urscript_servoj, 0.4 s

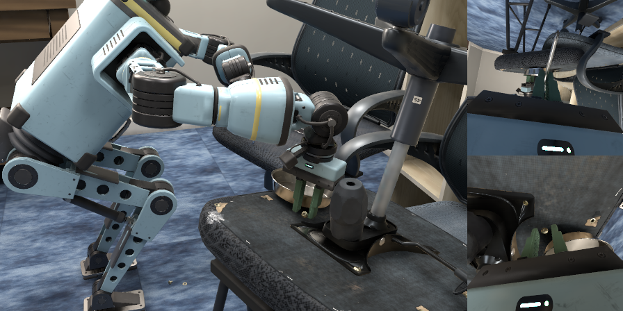R joints 86 101 -48 87 99 -91 -49, 387 -666 662, -10 3 -99, -61 79 9, 25. L joints 117 -3 -87 100 54 -39 22, 422 -279 676, 4 -87 -50, 100 5 0, 4. Torso joints 122. Camera -22 -1484 1227, 27 86 -44, 96 -29 1
servoj([1.4974, 1.7639, -0.8434, 1.5197, 1.7264, -1.5836, -0.8553]) # right
rq_move(197) # right
servoj([2.0362, -0.0446, -1.5139, 1.7443, 0.9483, -0.6822, 0.3871]) # left
rq_move(245) # left
set_torso([0.122])

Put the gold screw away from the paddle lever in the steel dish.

servoj([1.4879, 1.7635, -0.8648, 1.5211, 1.7293, -1.5527, -0.8569]) # right
servoj([2.0355, -0.0445, -1.5137, 1.7440, 0.9477, -0.6808, 0.3868]) # left
rq_move(254) # left
